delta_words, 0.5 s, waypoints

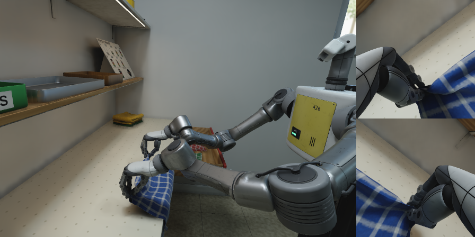R -126 435 889, -29 96 2, -95 -29 4, 0, tips 16 36 134, 25 51 135, 7 53 136, -12 52 131. L -138 435 600, -29 96 1, 96 29 -4, 0, tips 16 -38 134, 25 -54 136, 6 -54 136, -12 -52 132. Base. Camera 1313, 2 26 97, 100 -7 0

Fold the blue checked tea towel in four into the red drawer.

R left 17 down 40 away 1 tipright 4t501513497i498494497m499494498r500500500 L left 16 down 40 tipright 4t501488496i498508497m500505498r500500500 B500500500
